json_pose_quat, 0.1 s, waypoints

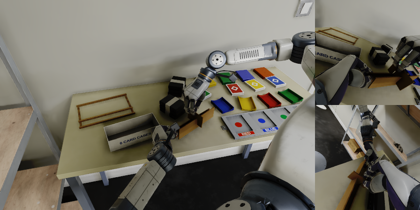R 485 -149 98, 2 8 -100, 2 100 8, 0, tips 15 40 123, 24 53 125, 6 52 125, -10 42 56, -22 42 51. L 492 -47 42, 5 -84 -53, -100 -5 -2, 0, tips 15 -40 124, 24 -52 126, 6 -53 125, -10 -43 56, -22 -42 51. Base. Camera 69 378 671, 60 -49 -63, -65 -76 -3
{"right": {"position": [0.485, -0.149, 0.098], "rotation": [0.007, 0.012, 0.999, 0.039], "gripper": 0.000, "thumb": [0.015, 0.040, 0.123], "index": [0.024, 0.053, 0.125], "middle": [0.006, 0.052, 0.125], "ring": [-0.010, 0.042, 0.056], "little": [-0.022, 0.042, 0.051]}, "left": {"position": [0.492, -0.047, 0.042], "rotation": [0.326, 0.629, -0.608, 0.357], "gripper": 0.000, "thumb": [0.015, -0.040, 0.124], "index": [0.024, -0.052, 0.126], "middle": [0.006, -0.053, 0.125], "ring": [-0.010, -0.043, 0.056], "little": [-0.022, -0.042, 0.051]}, "base": [0.000, 0.000, 0.000]}

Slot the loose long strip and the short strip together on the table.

{"right": {"position": [0.485, -0.149, 0.092], "rotation": [0.007, 0.018, 0.999, 0.039], "thumb": [0.018, 0.062, 0.113], "index": [0.021, 0.042, 0.120], "middle": [0.005, 0.041, 0.119], "little": [-0.021, 0.041, 0.052]}, "left": {"position": [0.492, -0.048, 0.041], "rotation": [0.329, 0.631, -0.606, 0.356], "thumb": [0.017, -0.056, 0.117], "index": [0.022, -0.044, 0.122], "middle": [0.006, -0.046, 0.122], "little": [-0.021, -0.041, 0.052]}}
